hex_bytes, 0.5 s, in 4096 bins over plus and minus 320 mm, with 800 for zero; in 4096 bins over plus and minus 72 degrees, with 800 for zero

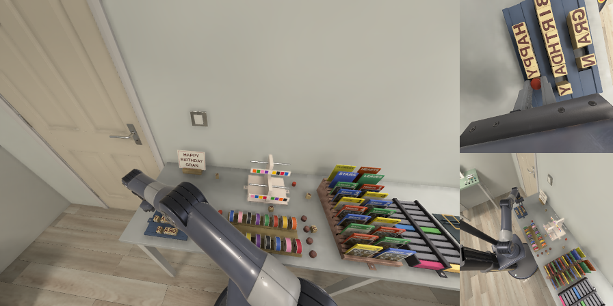R -317 694 389, 28 96 -3, -13 0 -99, 19. Base. Camera 729, 0 65 76, 100 0 0

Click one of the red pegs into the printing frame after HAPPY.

8038007FF8017F6801B11800800800
